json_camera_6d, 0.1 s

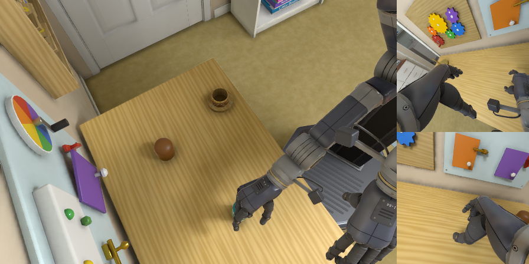R 133 237 790, -6 82 58, -95 12 -28, 39, tips 15 9 124, 15 84 126, 6 44 74, -10 40 66, -22 39 60. L 266 175 571, -1 39 92, 38 -85 37, 96, tips 15 12 123, 21 -106 124, 4 -106 125, -13 -107 122, -28 -104 102. Camera 898, -6 -41 -91
{"right": {"position": [0.133, 0.237, 0.790], "rotation": [0.299, 0.566, -0.768, -0.952, 0.122, -0.280], "gripper": 0.039, "thumb": [0.015, 0.009, 0.124], "index": [0.015, 0.084, 0.126], "middle": [0.006, 0.044, 0.074], "ring": [-0.010, 0.040, 0.066], "little": [-0.022, 0.039, 0.060]}, "left": {"position": [0.266, 0.175, 0.571], "rotation": [-0.924, -0.355, 0.139, 0.381, -0.849, 0.366], "gripper": 0.096, "thumb": [0.015, 0.012, 0.123], "index": [0.021, -0.106, 0.124], "middle": [0.004, -0.106, 0.125], "ring": [-0.013, -0.107, 0.122], "little": [-0.028, -0.104, 0.102]}}

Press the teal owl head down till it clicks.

{"right": {"position": [0.138, 0.242, 0.804], "rotation": [0.285, 0.571, -0.770, -0.958, 0.138, -0.253], "gripper": 0.039, "thumb": [0.015, 0.009, 0.124], "index": [0.015, 0.084, 0.126], "middle": [0.006, 0.044, 0.074], "ring": [-0.010, 0.040, 0.066], "little": [-0.021, 0.039, 0.060]}, "left": {"position": [0.267, 0.176, 0.571], "rotation": [-0.924, -0.355, 0.138, 0.381, -0.849, 0.367], "gripper": 0.096, "thumb": [0.015, 0.012, 0.123], "index": [0.021, -0.106, 0.124], "middle": [0.004, -0.106, 0.125], "ring": [-0.013, -0.107, 0.122], "little": [-0.028, -0.104, 0.102]}}
